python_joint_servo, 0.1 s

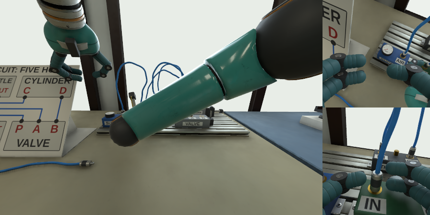R joints 95 9 -105 69 0 -75 -158, 653 99 81, 99 7 -14, 9 -98 17, 23, tips 0 -21 129, 12 19 131, -12 19 130. L joints 129 66 -110 124 -118 78 25, 532 223 225, 65 30 -70, 43 -90 1, 24, tips 0 21 129, 12 -20 130, -12 -20 130. Torso joints 460. Base. Camera 200 2 232, 96 2 -29, 2 -100 0
right.servo_j([1.664, 0.162, -1.835, 1.203, -0.001, -1.312, -2.766])
right.gripper.move(0.023)
right.move_thumb(0.000, -0.021, 0.129)
right.move_index(0.012, 0.019, 0.131)
right.move_middle(-0.012, 0.019, 0.130)
left.servo_j([2.254, 1.152, -1.925, 2.167, -2.055, 1.365, 0.442])
left.gripper.move(0.024)
left.move_thumb(0.000, 0.021, 0.129)
left.move_index(0.012, -0.020, 0.130)
left.move_middle(-0.012, -0.020, 0.130)
torso.move(0.460)
base.move(0.000, 0.000, 0.000)

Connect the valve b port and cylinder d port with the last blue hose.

right.servo_j([1.662, 0.162, -1.836, 1.204, -0.001, -1.312, -2.766])
right.gripper.move(0.025)
right.move_thumb(0.000, -0.022, 0.130)
right.move_index(0.012, 0.022, 0.131)
right.move_middle(-0.012, 0.021, 0.130)
left.servo_j([2.253, 1.151, -1.925, 2.167, -2.056, 1.365, 0.442])
left.move_thumb(0.000, 0.022, 0.129)
left.move_index(0.012, -0.021, 0.131)
left.move_middle(-0.012, -0.020, 0.131)
